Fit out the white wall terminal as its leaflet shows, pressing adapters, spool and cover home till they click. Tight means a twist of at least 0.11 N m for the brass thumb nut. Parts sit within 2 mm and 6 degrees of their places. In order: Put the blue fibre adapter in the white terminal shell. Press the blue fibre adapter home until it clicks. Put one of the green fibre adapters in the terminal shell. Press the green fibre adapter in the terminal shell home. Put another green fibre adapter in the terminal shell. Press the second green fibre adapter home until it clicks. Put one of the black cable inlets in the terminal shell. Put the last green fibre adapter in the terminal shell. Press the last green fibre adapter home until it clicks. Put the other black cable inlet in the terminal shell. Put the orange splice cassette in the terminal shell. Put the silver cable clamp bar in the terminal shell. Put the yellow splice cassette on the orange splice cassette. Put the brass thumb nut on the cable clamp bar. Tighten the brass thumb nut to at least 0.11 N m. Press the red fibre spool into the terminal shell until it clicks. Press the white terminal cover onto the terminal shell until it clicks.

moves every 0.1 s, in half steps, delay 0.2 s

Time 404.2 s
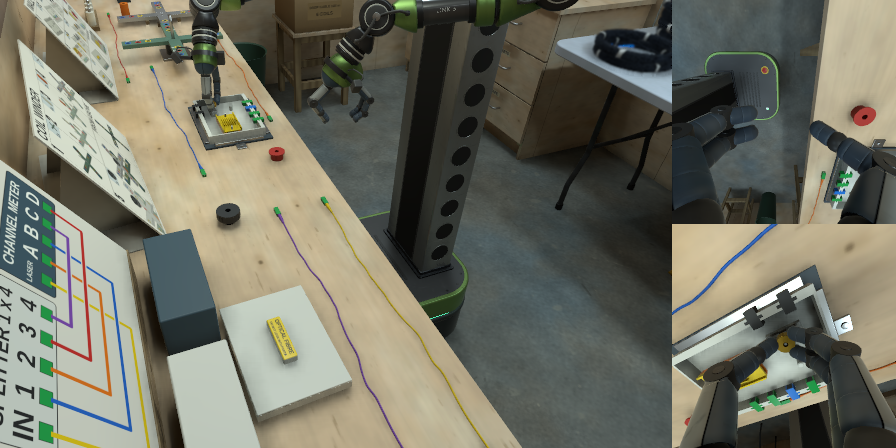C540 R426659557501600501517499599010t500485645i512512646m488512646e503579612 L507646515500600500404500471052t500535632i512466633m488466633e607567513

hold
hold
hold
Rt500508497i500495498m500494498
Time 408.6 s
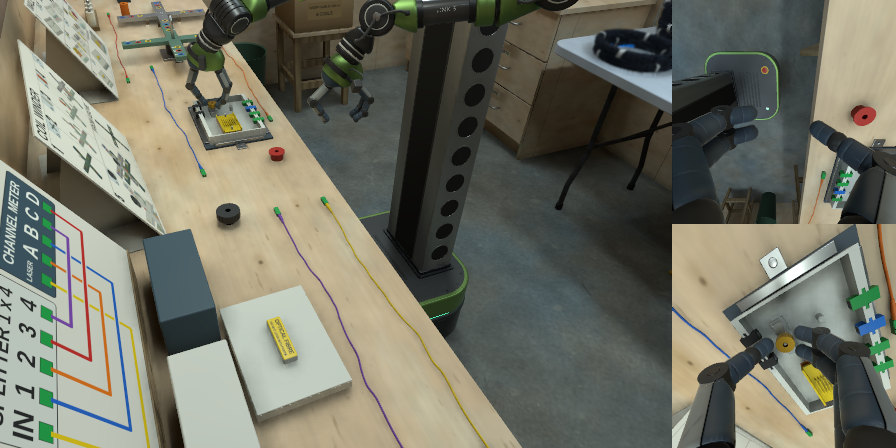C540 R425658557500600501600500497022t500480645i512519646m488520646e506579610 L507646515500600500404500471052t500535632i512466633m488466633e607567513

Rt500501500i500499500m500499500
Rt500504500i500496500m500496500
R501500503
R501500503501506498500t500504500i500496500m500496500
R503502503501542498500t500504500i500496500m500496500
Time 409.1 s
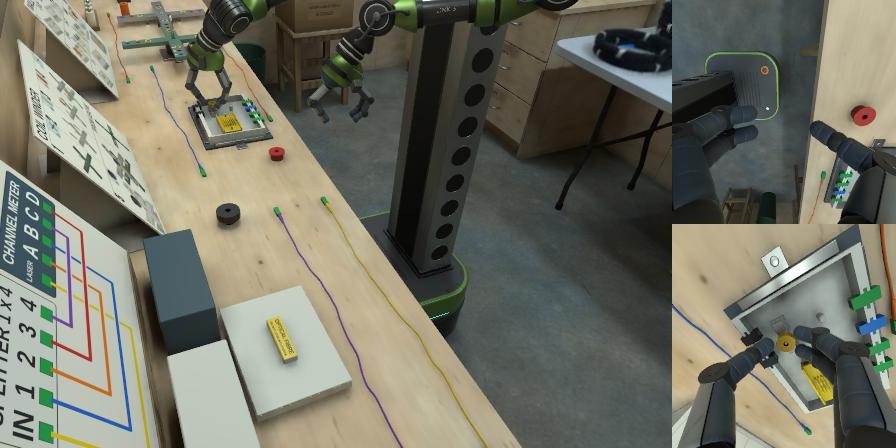C540 R425658557500600500600500498018t500482645i512517646m488518646e506579611 L507646515500600500404500471052t500535632i512466633m488466633e607567513

R504500502500584500500t500504500i500496500m500501500
R502500501500616500500t500499500i500496500m500501500
R502498501500632500500t500503498i500498499m500497499
R502498501502636501500t500512495i500493497m500490497
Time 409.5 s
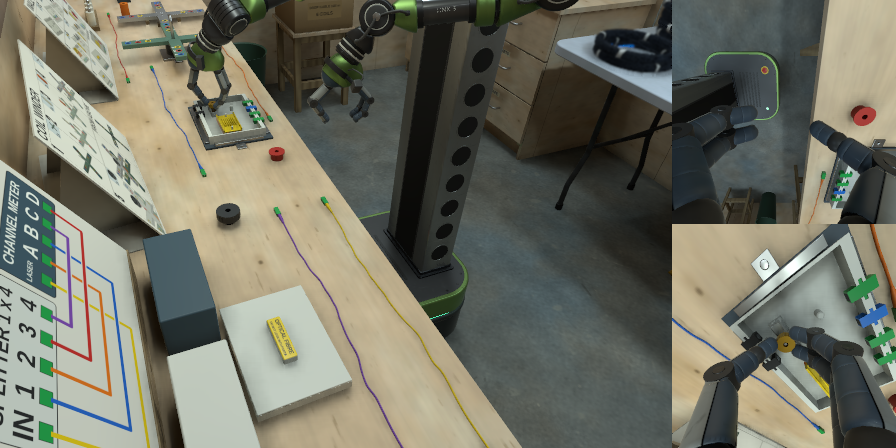C540 R426659557501600500596499471012t500485646i512513646m488516646e503578607 L507646515500600500404500471052t500535632i512466633m488466633e607567513

R502498501502638501500t500521490i500488494m500484494
R502496501502638501500t500522490i500486494m500485494
R502496501502638501500t500521490
R502496501503636499500
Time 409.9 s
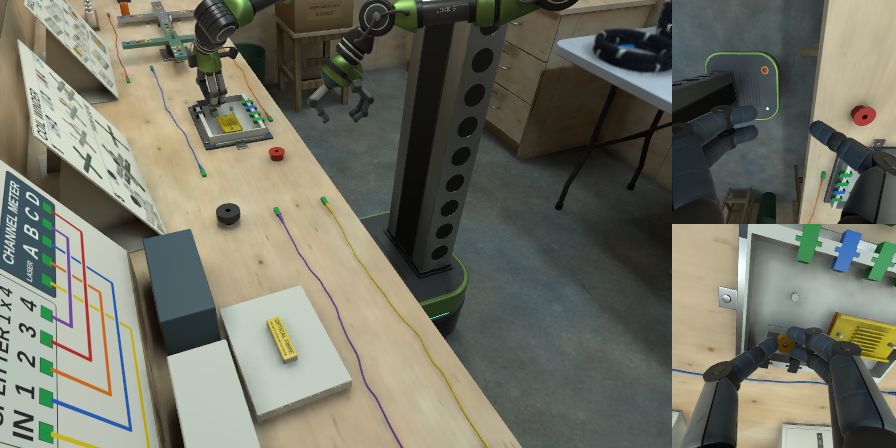C540 R426659558500600499557499418009t500486645i512511646m488513646e495575600 L507646515500600500404500471052t500535632i512466633m488466633e607567513

R503496499501636498500
R503496499501636498500
R503494499501638498500
R503496499501638498500
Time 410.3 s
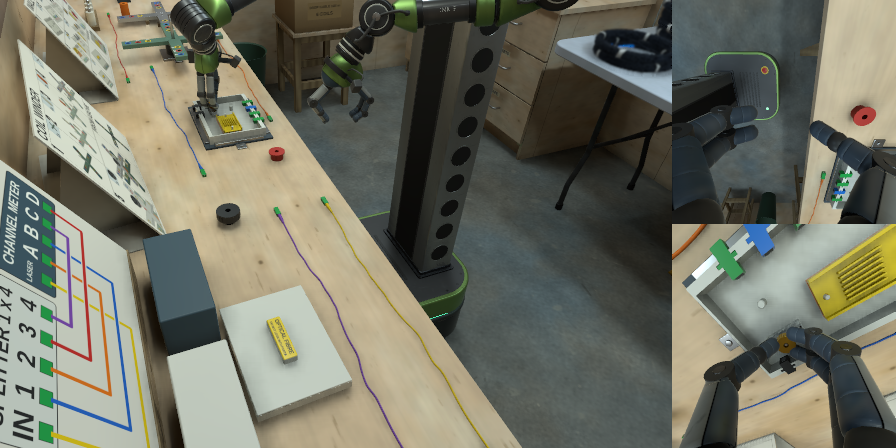C540 R426659558499600499483499402008t500486644i512511645m488513646e484570592 L507646515500600500404500471052t500535632i512466633m488466633e607567513

R501496498499638497500
R500496500499636497500
R500496500499636497500
R500496500498638499500
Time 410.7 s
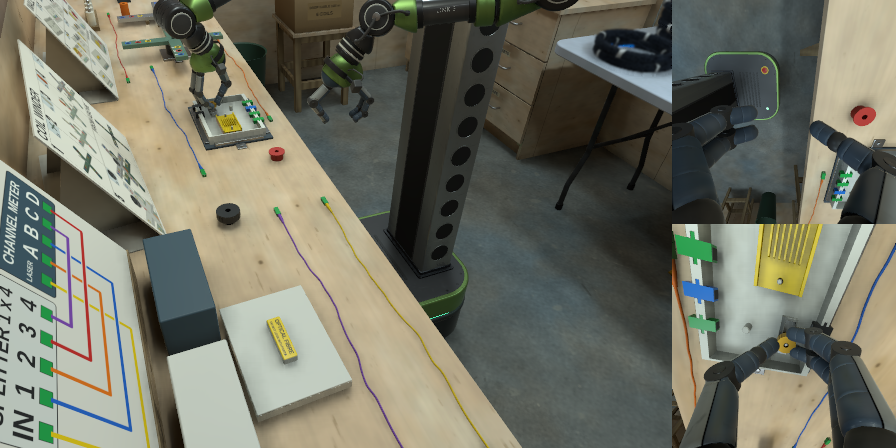C540 R426659557499600500413499450008t500487644i512511645m488513646e476567593 L507646515500600500404500471052t500535632i512466633m488466633e607566513

R500496500498638499500
R501496498497638501500
R501496498496630498500
R501496498496596498500
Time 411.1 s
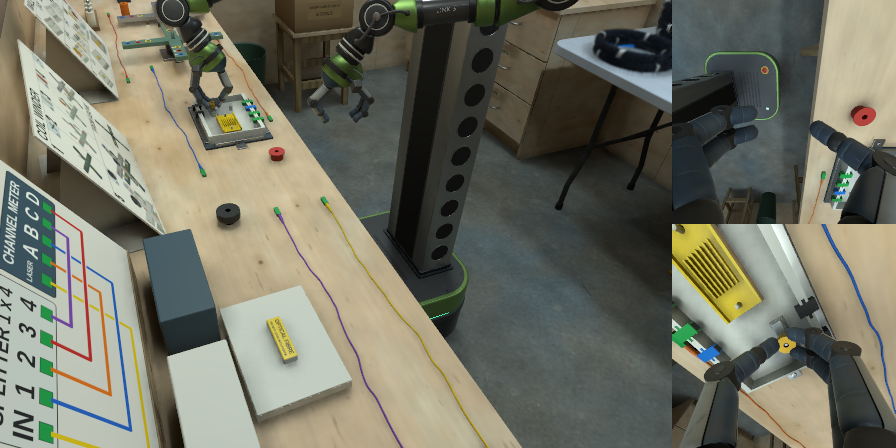C540 R426659557499600501401499516008t500487644i512511645m488513646e479570598 L507646515500600500404500471052t500535632i512466633m488466633e607566513

hold
R500496500497522501500
Rt500514494i500490496m500489496
Rt500513495i500491497m500490496
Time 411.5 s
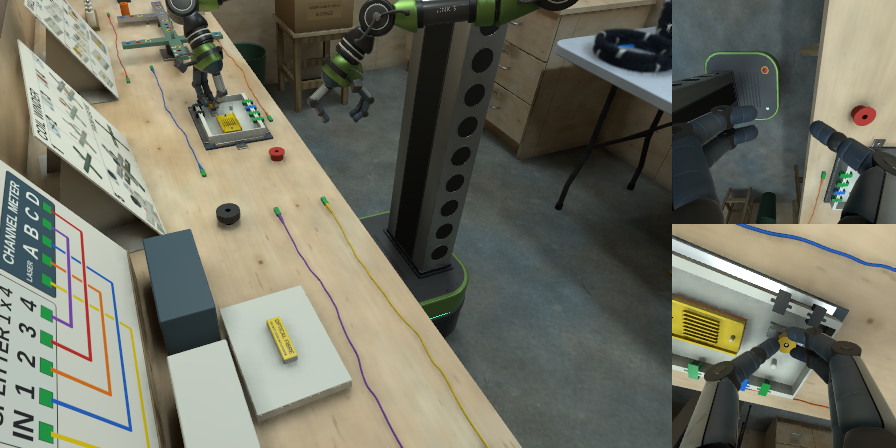C540 R426659557501600501427500569008t500487644i512512646m488513646e486574605 L507646515500600500404500471052t500535632i512466633m488466633e607567513

hold
R502498501500514500500
R500498500500554500500
R500498500500596500500
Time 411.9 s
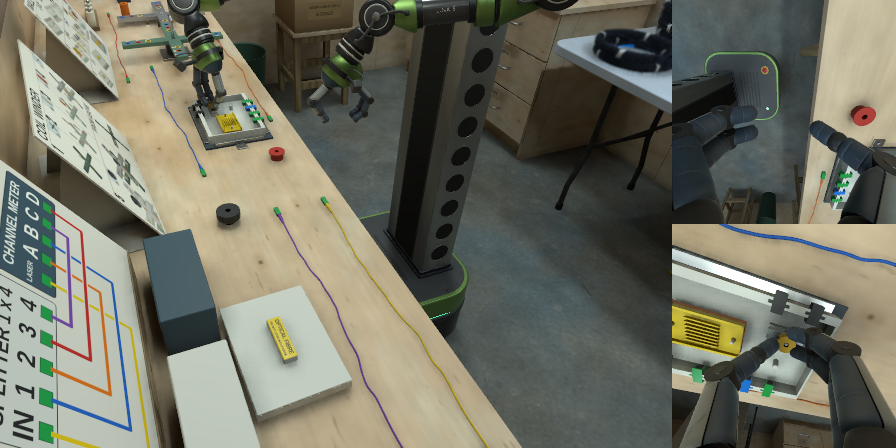C540 R426659557500600500429500570009t500486645i512512646m488513646e487574605 L507646515500600500404500471052t500535632i512466633m488466633e607567513

R499498502499626502500
R500496500497626501500t500514494i500490496
R502496501497588501500t500515493m500488495
R502496501497546501500t500517492i500488495m500486494
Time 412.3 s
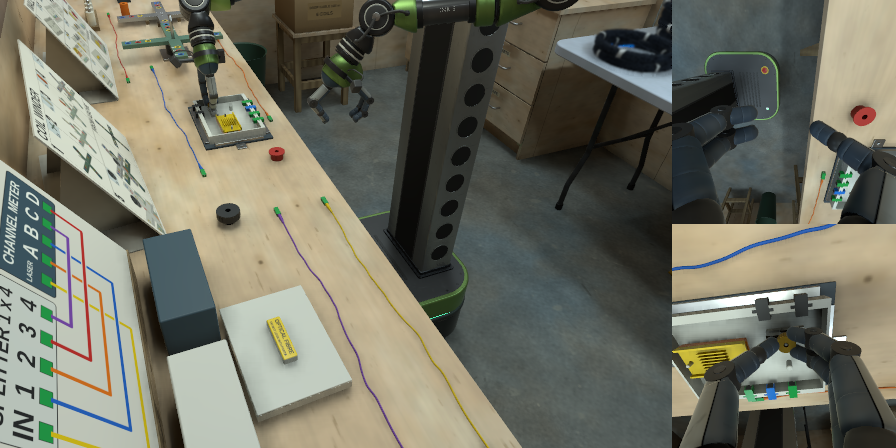C540 R426659557500600501473499596009t500486645i512512646m488513646e493576608 L507646515500600500404500471052t500535632i512466633m488466633e607567513

Rt500514494i500490496m500489495
hold
Rt500516492i500489495m500487494
Rt500518491i500487494m500485493
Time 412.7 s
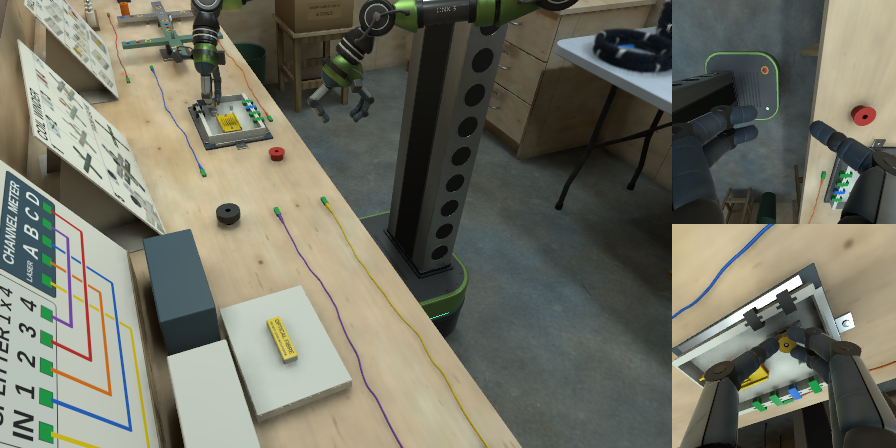C540 R426658557501600500502500600009t500487645i512512646m488513646e500578611 L507646515500600500404500471052t500535632i512466633m488466633e607567513

R502498501500520500500t500519491i500486494m500484493
R501498503500556500500
R502498501500568500500
R502496501499552502500
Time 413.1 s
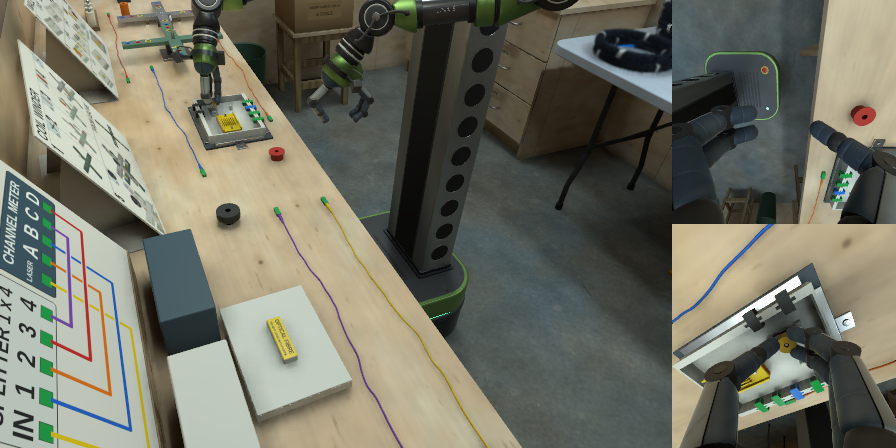C540 R426659557500600500507500600008t500487644i512511646m488513646e500578611 L507646515500600500404500471052t500535632i512466633m488466633e607567513

hold
hold
R500498500
hold
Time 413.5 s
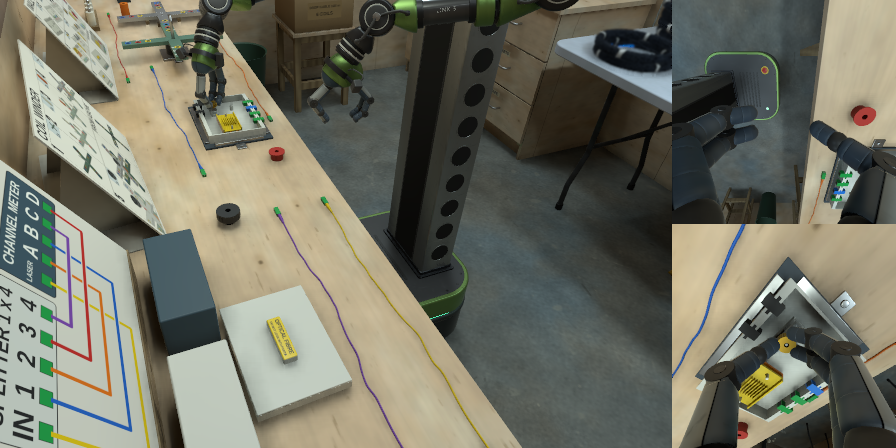C540 R426658557500600500534500594008t500487644i512511646m488513646e504579613 L507646515500600500404500471052t500535632i512466633m488466633e607567513

Rt500514494i500489496m500488495
Rt500505498i500496499m500496499
Rt500499500i500501500m500501500
Rt500498500i500502500m500502500
Rt500497500i500503500m500503500
Rt500497500i500503500
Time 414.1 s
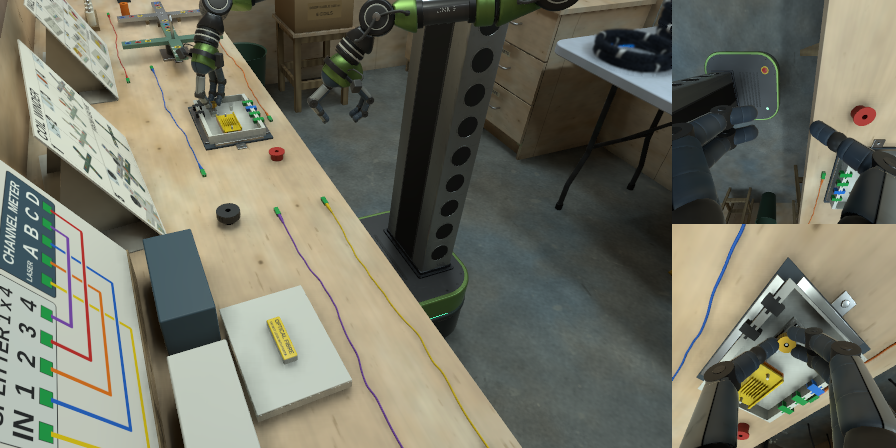C540 R426659557500600500534500594012t500485645i512513646m488515646e504579613 L507646515500600500404500471052t500535632i512466633m488466633e607567513

Rm500502500
hold
R502500501500494500500t500499500i500502500
R504500502500458500500t500499500i500503500
R504498502500416500500t500498500m500501500
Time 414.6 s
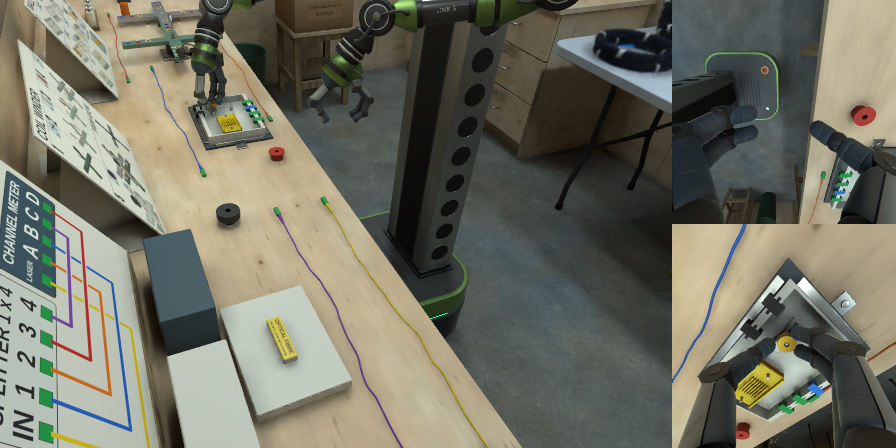C540 R426658557500600500534500594018t500482645i512516646m488518646e504579613 L507646515500600500404500471052t500535632i512466633m488466633e607567513

R502498501500384500500
R502498501498370499500
R502498501499366497500
R503496499499364497500
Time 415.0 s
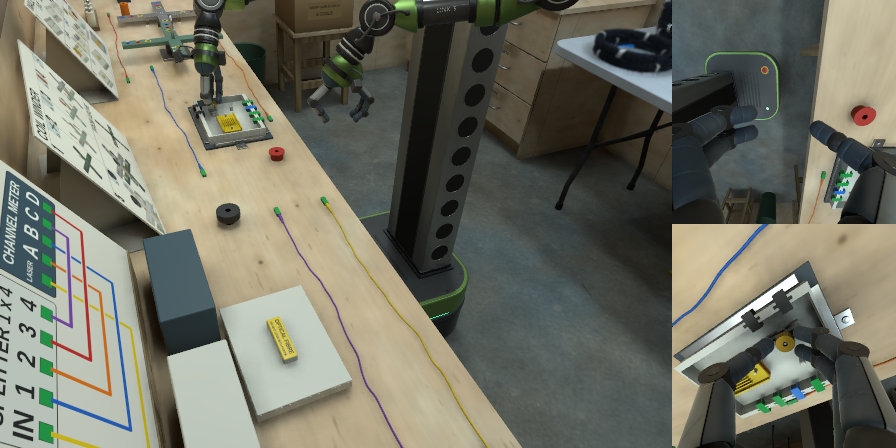C540 R426659557500600501498499600021t500480645i512519646m488519646e500578611 L507646515500600500404500471052t500535632i512466633m488466633e607567513

R504496502499364497500
R504496502501364498500
R504496502501364498500
R504496502501364498500
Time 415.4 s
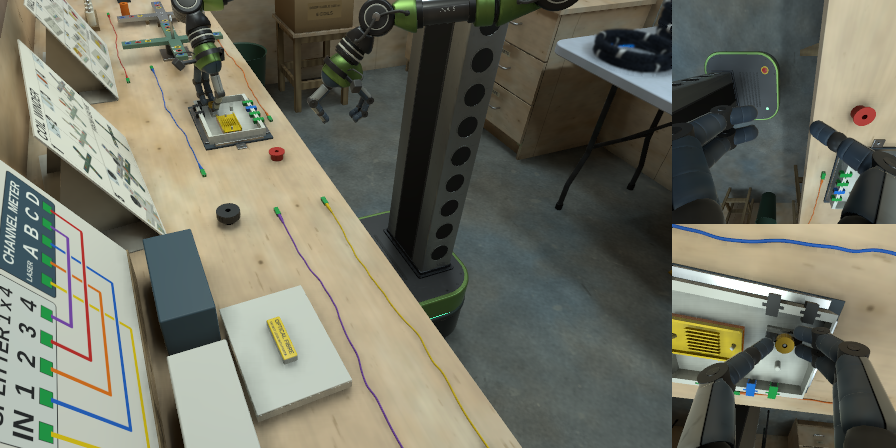C540 R426659557499600500429499571022t500480645i512519646m488519646e487574605 L507646515500600500404500471052t500535632i512466633m488466633e607567513

R504496502502364496500
R503498503503364497500
R503498503503364499500
R503498503503364499500
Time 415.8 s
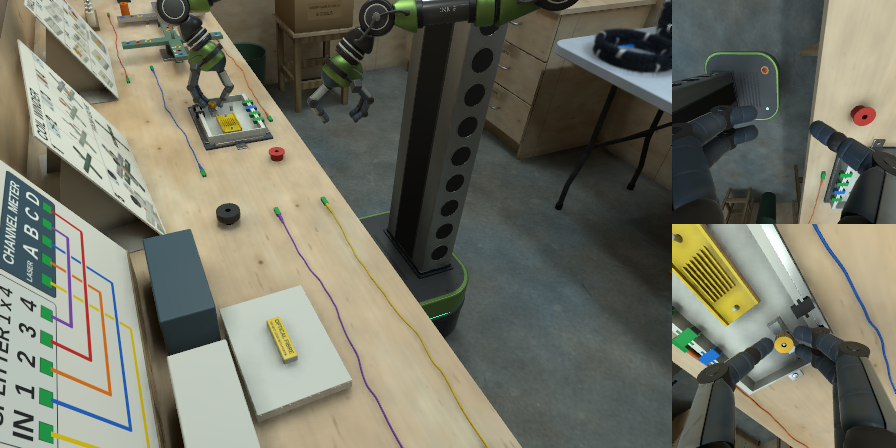C540 R426658557499600499400499491022t500480645i512519646m488519646e476568596 L507646515500600500404500471052t500535632i512466633m488466633e607567513

R503498503503364499500
R503498503502364501500
R503498503502364501500
R501498503502364501500
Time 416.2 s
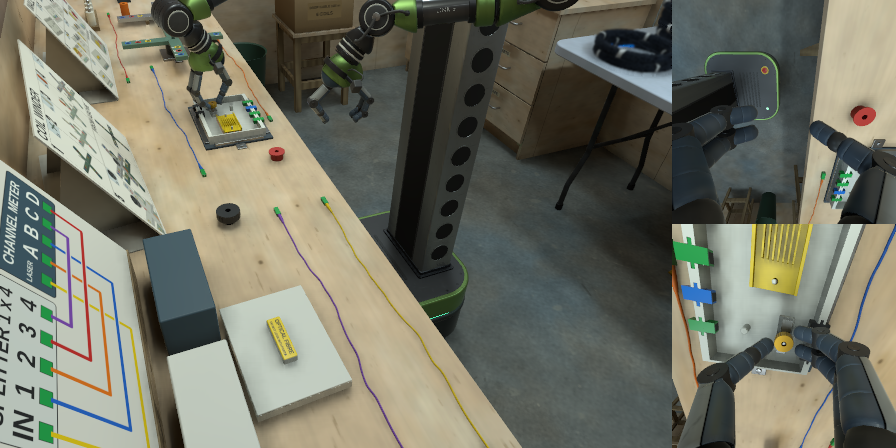C540 R426658557500600499428499431022t500480645i512519646m488519646e477567592 L507646515500600500404500471052t500535632i512466633m488466633e607566513

R501498503502364501500
R499498502502364501500
R501498503502364501500
R501498503501364503500
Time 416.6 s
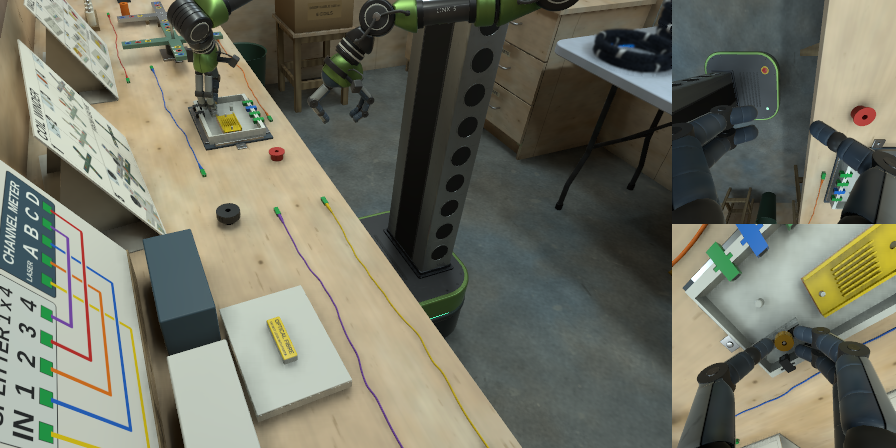C540 R426658557501600499507499400022t500480645i512519646m488519646e488572594 L507646515500600500404500471052t500535632i512466633m488466633e607566513

R502498501499364502500
R500500500499364502500
R500500500499364502500
R499498502499370502500
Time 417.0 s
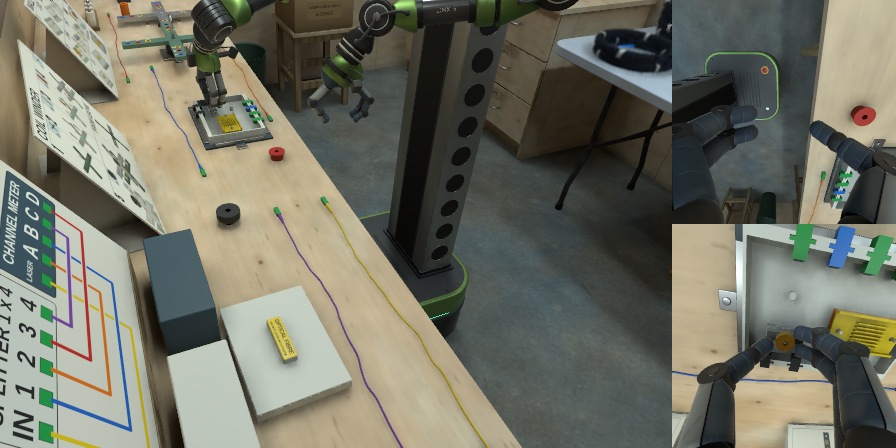C540 R426658557501600500575499433022t500480645i512519646m488519646e499577603 L507646515500600500404500471052t500535632i512466633m488466633e607567513

R499498502498406504500
hold
hold
hold
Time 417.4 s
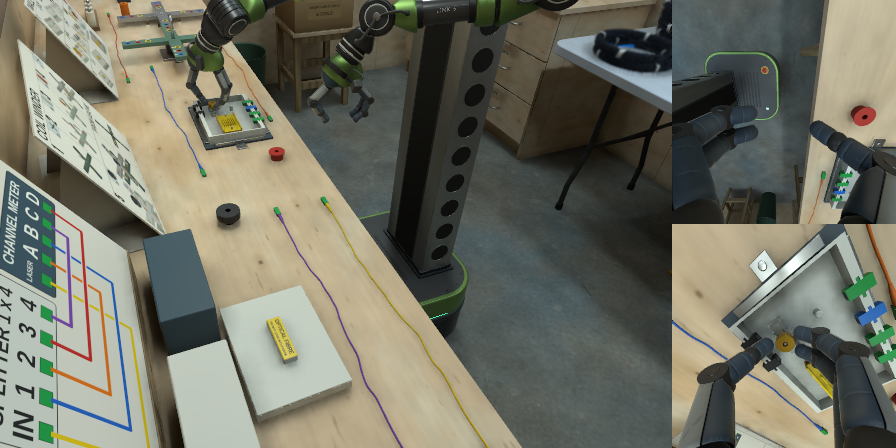C540 R425658557501600501599499489022t500480645i512519646m488519646e505579609 L507646515500600500404500471052t500535632i512466633m488466633e607567513

hold
hold
R502498501498500499500t500504500i500496500m500496500
hold
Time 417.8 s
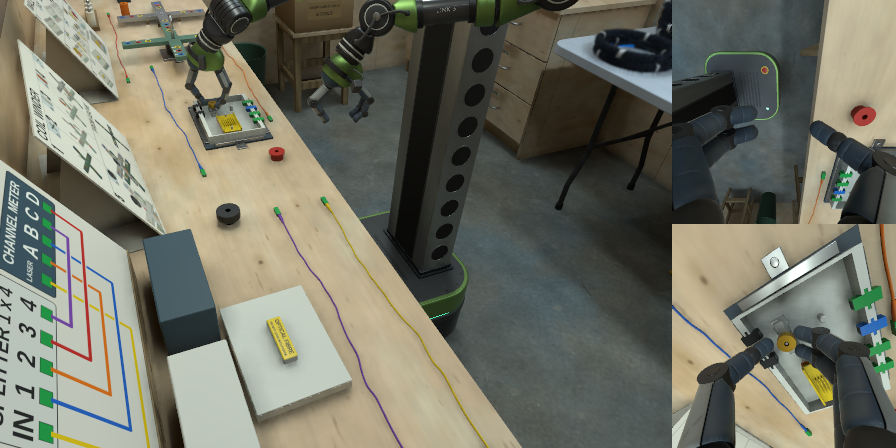C540 R425658557500600500600500498022t500480645i512519646m488519646e506579611 L507646515500600500404500471052t500535632i512466633m488466633e607567513

Ri500496500m500496500
R502500501500508500500t500504500i500495500m500495500
R504500502501546498500m500495500
R504500502501588498500t500501501i500498500m500501500
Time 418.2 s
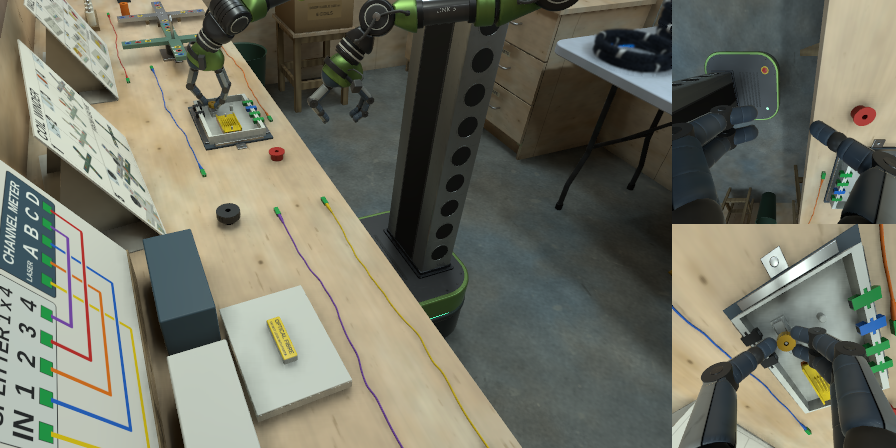C540 R425658557500600500600500498015t500484645i512515646m488516647e506579611 L507646515500600500404500471052t500535632i512466633m488466633e607567513

R501500503500622500500t500507497i500495498m500495498
R501500503502630501500t500516493i500490496m500489495
R501498503501598503500t500522489i500486494m500484493
Rt500520490i500486494m500484493
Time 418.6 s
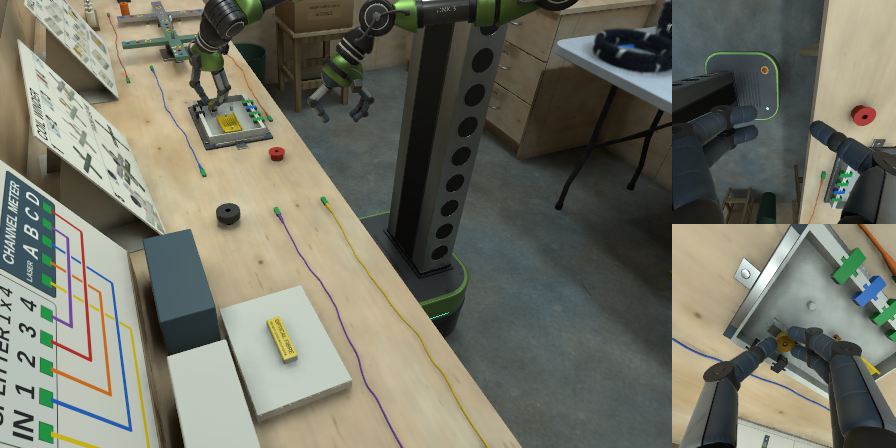C540 R426659558501600499583499444010t500485645i512512646m488514646e500577604 L507646515500600500404500471052t500535632i512466633m488466633e607567513

R502496501502522501500t500520490i500486494m500483493
hold
hold
hold
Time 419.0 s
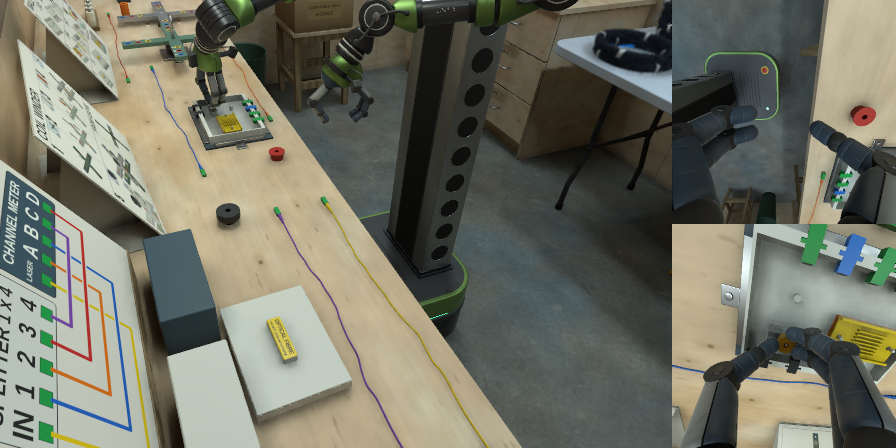C540 R426659558500600500567500426009t500486644i512510645m488514646e497576601 L507646515500600500404500471052t500535632i512466633m488466633e607567513

R502500501500540500500
R502498501500572500500
R502498501500568500500i500489495m500481492
R500496500500542500500
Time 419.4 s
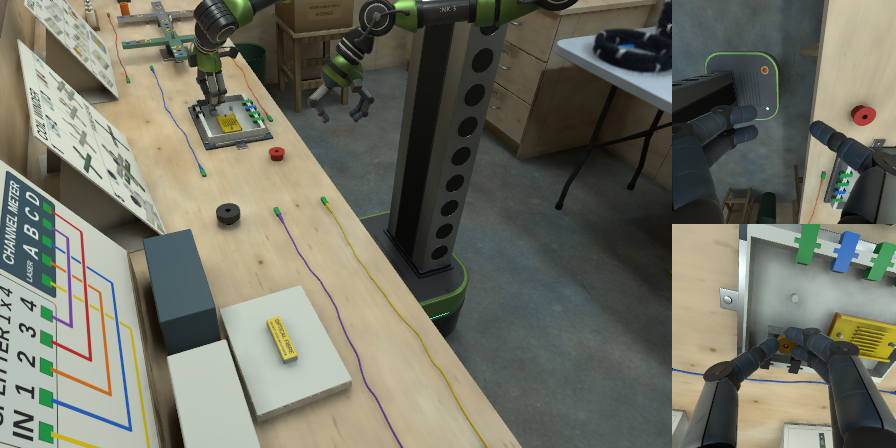C540 R426659558500600500559500419008t500486644i512509645m488515646e496576600 L507646515500600500404500471052t500535632i512466633m488466633e607567513

Ri500492497
hold
hold
hold
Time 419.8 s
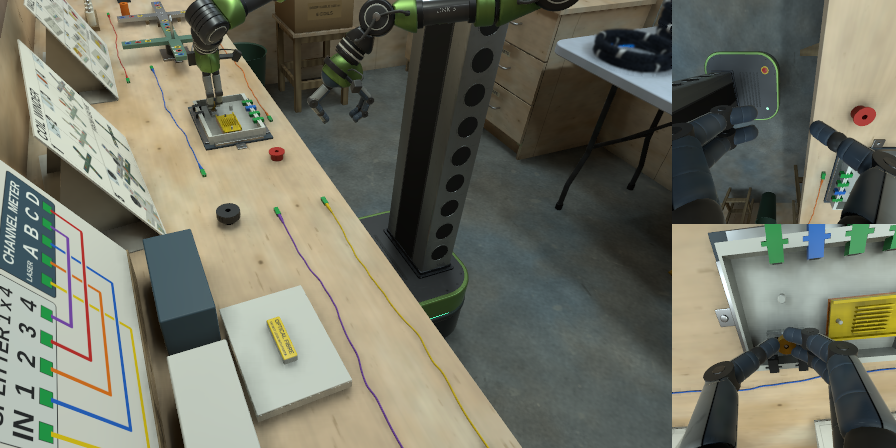C540 R426659558500600500538499407007t500487644i512508645m488515647e492574597 L507646515500600500404500471052t500535632i512466633m488466633e607567513

R498498499500524500500
R500498500500544500500
R498498499502542501500
R498496499502526501500
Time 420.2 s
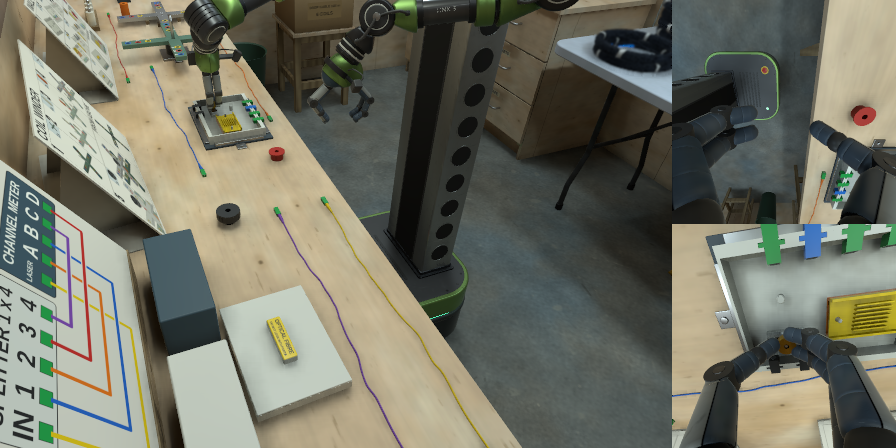C540 R426659558501600500528499404007t500487644i512508645m488515647e491573596 L507646515500600500404500471052t500535632i512466633m488466633e607567513

Ri500492496m500479491
hold
hold
Rt500516493i500493497m500482493
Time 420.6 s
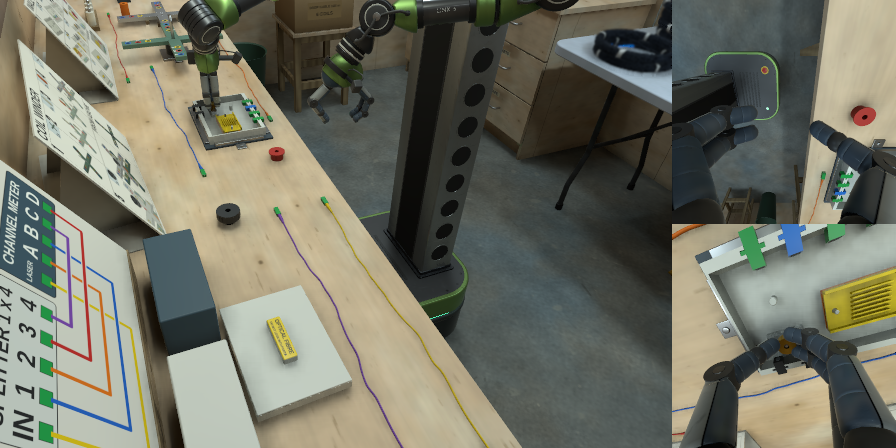C540 R426658558500600500518500402007t500487644i512508645m488515647e489572595 L507646515500600500404500471052t500535632i512466633m488466633e607567513

Rt500507498i500497499m500492498
Rt500499500i500501500m500501500
Rt500498500i500502500m500502500
Rt500497500i500503500m500503500
Rt500497499i500503499m500503499
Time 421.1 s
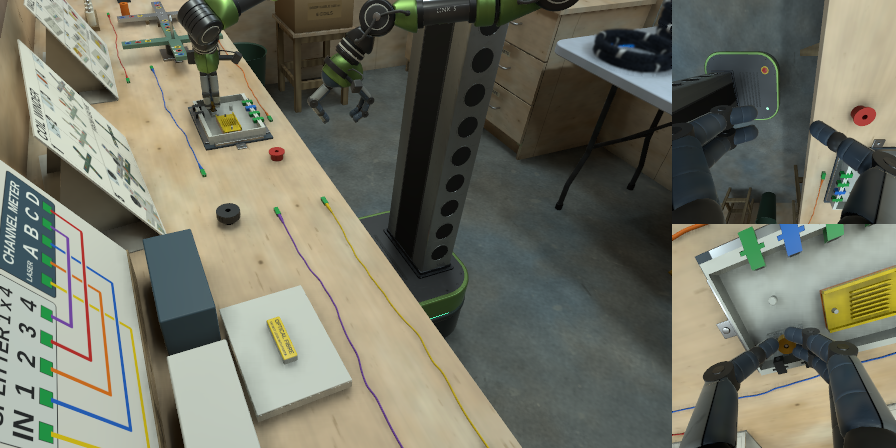C540 R426658558500600500517500402012t500484645i512510646m488517647e489572594 L507646515500600500404500471052t500535632i512466633m488466633e607567513

Rt500494500i500509500m500504499
Rt500495501i500510501
Rt500497501i500509501m500502500
Rt500499501i500504501
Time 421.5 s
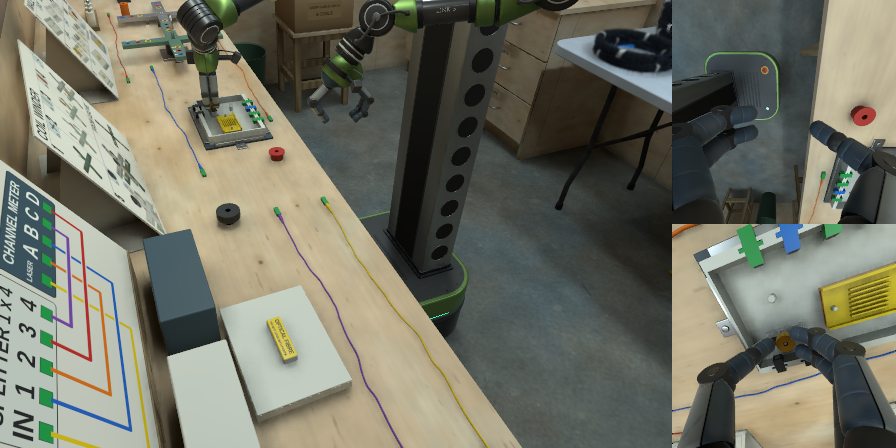C540 R426658558500600500517500401021t500480644i512516646m488520646e488572594 L507646515500600500404500471052t500535632i512466633m488466633e607567513

Ri500501500
R502494501i500499500
R502486501
R502470501
R502456501t500497500i500502500m500503500
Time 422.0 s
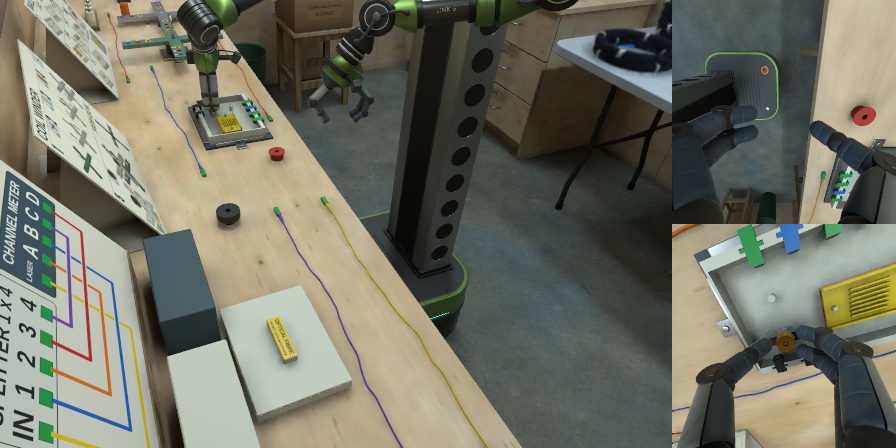C540 R426658558500600500517500401026t500478645i512522647m488521646e489572594 L507646515500600500404500471052t500535632i512466633m488466633e607567513

R510452491498488499500t500489500i500511500m500511500 L505500498500498500500
R522458479498472499500 L510500496500494500500
R533472468498460499500 L514498493500490500500
R536480461498454499500 L516498492500488500500
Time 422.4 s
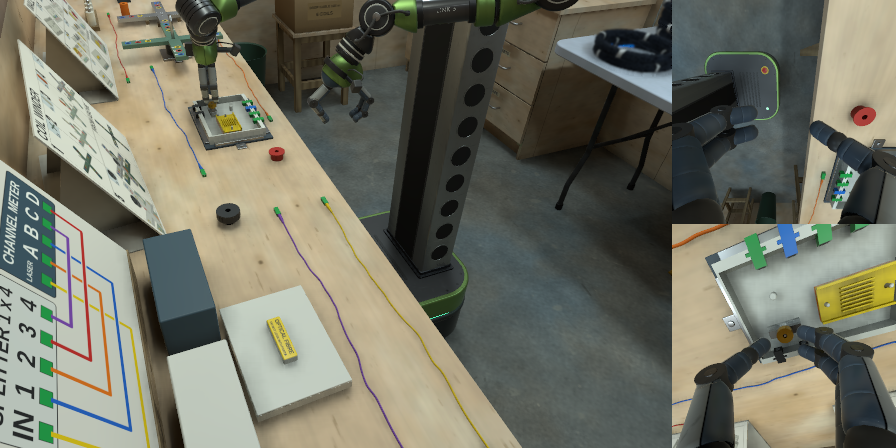C540 R426651557500600500520500402038t500472646i512527647m488527647e492574596 L507646514500600500405500470052t500535632i512466633m488466633e607566513

R536488459498450499500 L517498490500486500500
R536490459499450497500 L517500490500486500500
R536494461501450498500 L516500492500488500500
R536496461500450500500 L516500492500488500500
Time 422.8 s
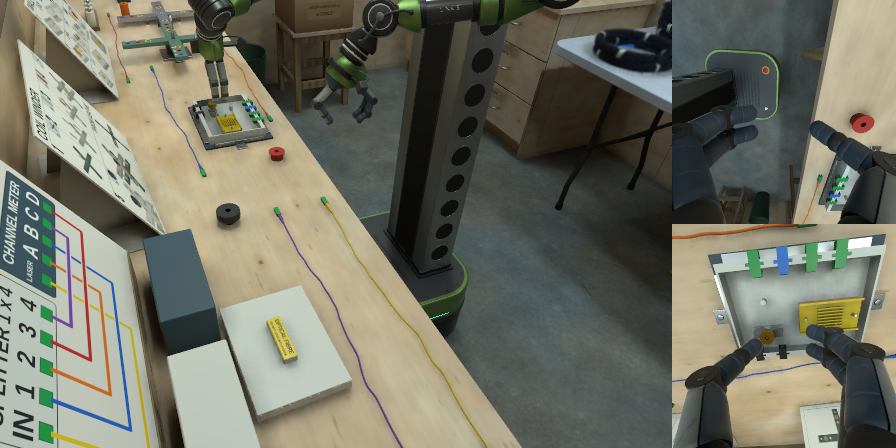C540 R432648550501600499545499411047t500467645i512532647m488532646e497575597 L510646513500600500407500464052t500535632i512466633m488466633e609565514

R538498459498450499500 L516498492500488500500
R538498459498450499500 L516498492500486500500
R538498459498452499500 L516498492500488500500
R537498461498452499500 L516500492500488500500
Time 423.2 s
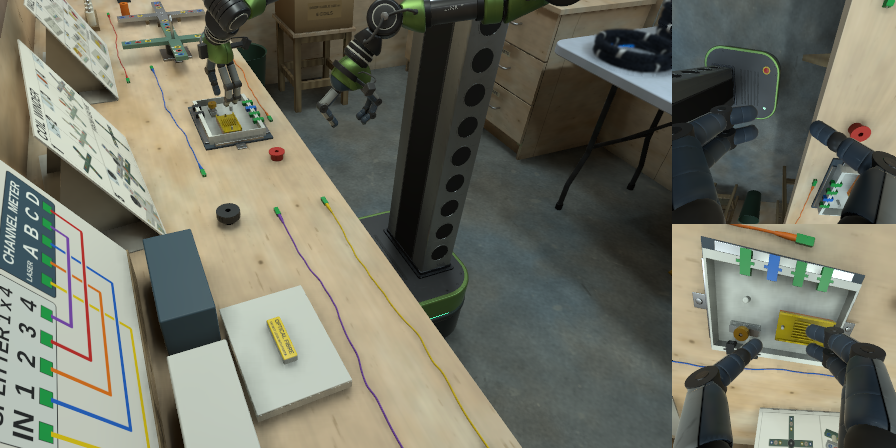C540 R437648544502600500566499425047t500467645i512532647m488532646e500576598 L512646511500600501409500458052t500535632i512466633m488466633e610564514

R536498461498452499500 L516500492498488499500
R536498461498450499500 L516500492498486499500
R536498459498450499500 L516500492500486500500
R538498459498450499500 L516498492500486500500
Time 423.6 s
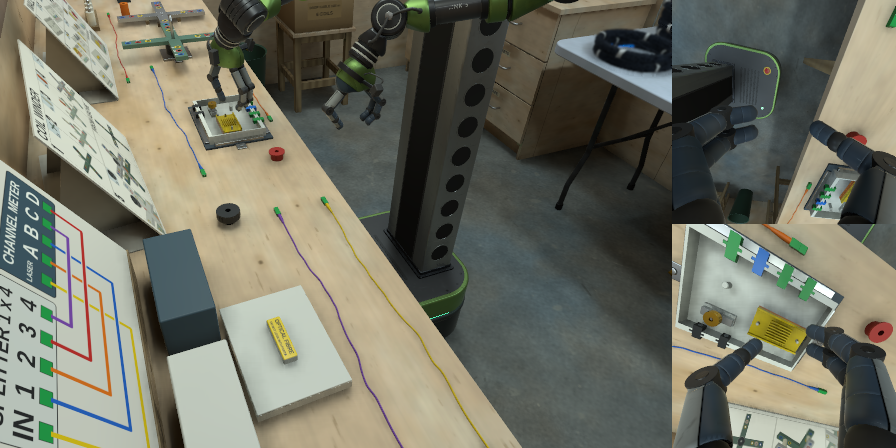C540 R444648536502600500586498449047t500467645i512532647m488532646e504577599 L515646509500600501413500451052t500535632i512466633m488466633e612563515

R538500459498450499500 L516498492500488500500
R538500459498452499500 L518498492500488500500
R538498459498452499500 L518500492500488500500
R538498459498450499500 L516500492500486500500
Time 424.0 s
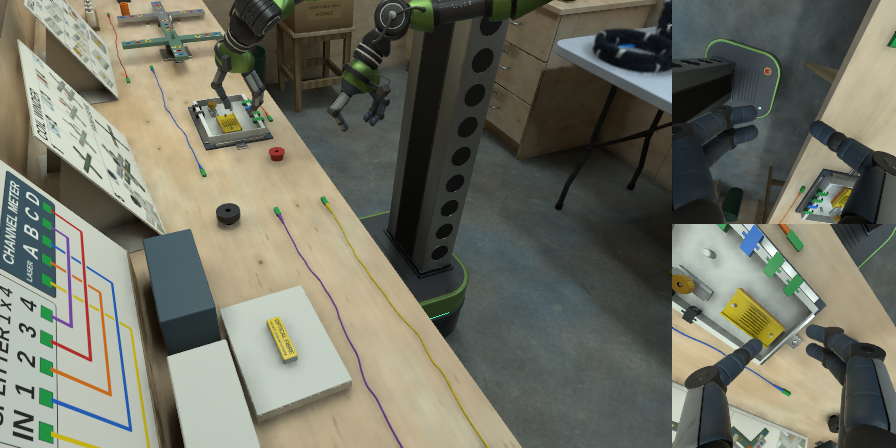C540 R449648530503600500596497472047t500467645i512532647m488532646e506577600 L517646508500600501417501445052t500535632i512466633m488466633e613562516

R538500459498450499500 L516500492498486499500
R537502461498450499500 L516498492498486499500
R537504461498452499500 L516498492498488499500
R538504459498452499500 L516498493500488500500
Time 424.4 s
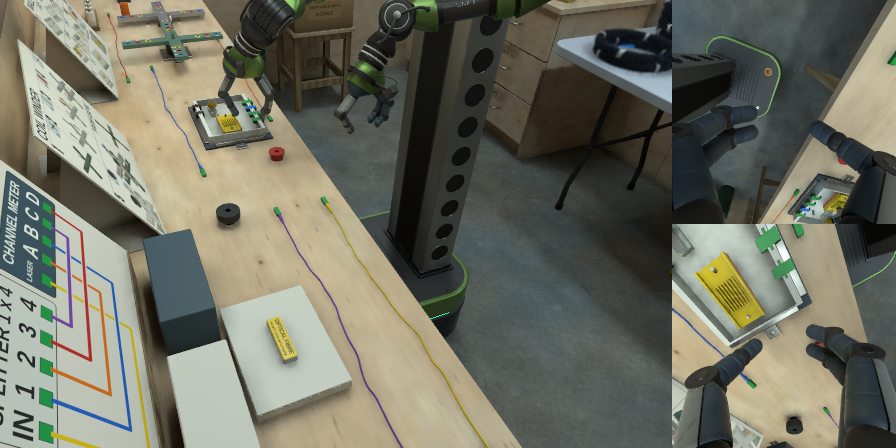C540 R456648522503600501600497504047t500467645i512532647m488532646e508578600 L520646506500600501422501438052t500535632i512466633m488466633e615561517

R538510459501452498500 L516500493500488500500
R538514459501450498500 L516500492500486500500
R537524461499450497500 L516500492500486500500
R537534461499450497500 L516498492500486500500
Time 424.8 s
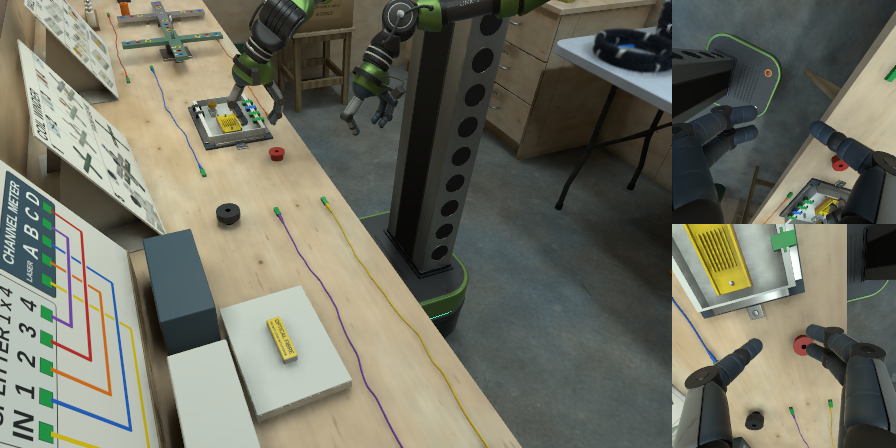C540 R462649516503600502595496531047t500467645i512532647m488532646e508577599 L523646505500600501426501432052t500535632i512466633m488466633e616560519

R533536466499458497500 L513498495497490501500
R526532474499468497500 L510498496497492501500
R517522485498480499500 L507500499
L504500500500496500500
